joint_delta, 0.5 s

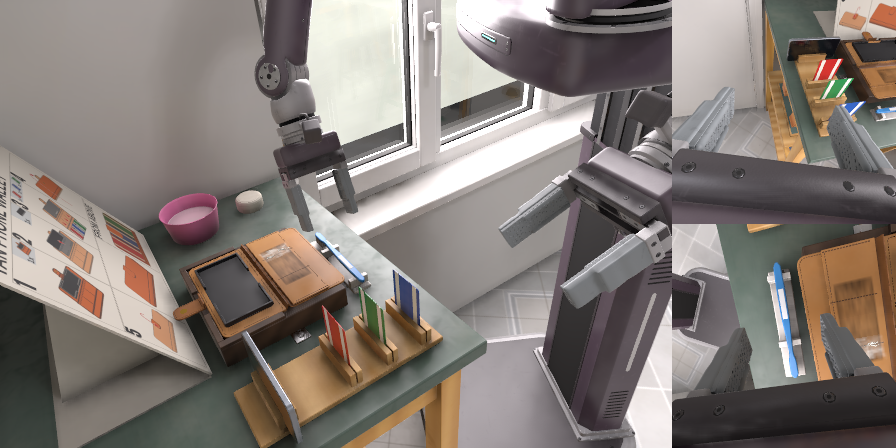R joints -27 62 17 83 56 30 38, 393 82 99, -18 37 -91, 89 45 0, 70. L joints 121 29 68 109 -91 -56 146, 177 357 194, 85 20 -49, 20 -98 -6, 94. Torso joints 855. Base. Camera 359 706 499, 3 -83 -56, -99 4 -12

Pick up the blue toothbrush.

R484581514425548484463456 L501500500500499500500500 B500500500
